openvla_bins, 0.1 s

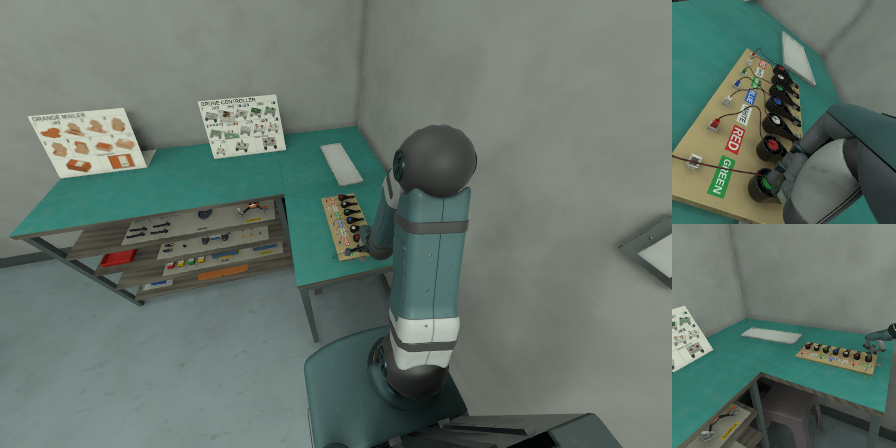R 99 81 861, -7 54 84, 4 -84 55, 0, tips 22 44 81, 17 48 125, 7 44 74. Base. Head -14 49. Camera 746, 0 -66 -75

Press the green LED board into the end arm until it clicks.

128 130 131 128 128 128 0 128 128 128 128 128 128 128 128 128 128 128 128 128 128
